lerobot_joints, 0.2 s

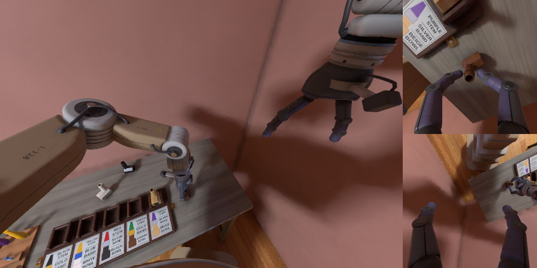R joints 152 17 -122 100 -71 55 75, 345 -194 448, 0 0 -100, 0 100 0, 126, tips 0 -74 146, 0 74 147. L joints 87 6 -114 90 -65 -4 -6, 351 104 72, 0 0 -100, 100 -1 0, 26, tips 0 22 146, 0 -21 146. Torso joints 639. Base. Head 6 43. Camera 99 8 655, 73 8 -68, 10 -99 0
{"right_j1.pos": 151.9, "right_j2.pos": 17.4, "right_j3.pos": -122.0, "right_j4.pos": 100.3, "right_j5.pos": -71.3, "right_j6.pos": 55.1, "right_j7.pos": 75.2, "right_grip.pos": 100, "right_thumb_x.pos": 0.0, "right_thumb_y.pos": -74.4, "right_thumb_z.pos": 146.1, "right_index_x.pos": 0.0, "right_index_y.pos": 73.7, "right_index_z.pos": 146.7, "left_j1.pos": 86.5, "left_j2.pos": 5.6, "left_j3.pos": -114.1, "left_j4.pos": 90.0, "left_j5.pos": -65.4, "left_j6.pos": -3.7, "left_j7.pos": -6.3, "left_grip.pos": 21, "left_thumb_x.pos": 0.0, "left_thumb_y.pos": 22.0, "left_thumb_z.pos": 145.7, "left_index_x.pos": 0.0, "left_index_y.pos": -21.0, "left_index_z.pos": 146.4, "t1.pos": 639.1, "forward.pos": 0.0, "left.pos": 0.0, "turn_left.pos": 0.0, "pan.pos": 5.8, "tilt.pos": 42.5}

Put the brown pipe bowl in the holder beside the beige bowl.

{"right_j1.pos": 151.9, "right_j2.pos": 17.4, "right_j3.pos": -122.0, "right_j4.pos": 100.3, "right_j5.pos": -71.3, "right_j6.pos": 55.1, "right_j7.pos": 75.3, "right_grip.pos": 100, "right_thumb_x.pos": 0.0, "right_thumb_y.pos": -74.4, "right_thumb_z.pos": 146.1, "right_index_x.pos": 0.0, "right_index_y.pos": 73.6, "right_index_z.pos": 146.8, "left_j1.pos": 85.7, "left_j2.pos": 5.5, "left_j3.pos": -114.5, "left_j4.pos": 89.5, "left_j5.pos": -64.7, "left_j6.pos": -4.3, "left_j7.pos": -6.8, "left_grip.pos": 15, "left_thumb_x.pos": 0.0, "left_thumb_y.pos": 18.1, "left_thumb_z.pos": 145.7, "left_index_x.pos": 0.0, "left_index_y.pos": -16.6, "left_index_z.pos": 146.4, "t1.pos": 639.2, "forward.pos": 0.0, "left.pos": 0.0, "turn_left.pos": 0.0, "pan.pos": 5.8, "tilt.pos": 42.5}
